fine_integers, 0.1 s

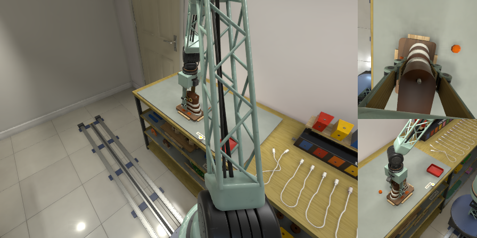R 622 -476 65, 0 0 -100, 0 -100 0, 53. Camera 41 154 727, 53 -50 -68, -68 -73 0
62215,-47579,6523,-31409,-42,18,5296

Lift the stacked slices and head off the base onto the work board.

62214,-47578,6923,-31420,-37,-3,3459
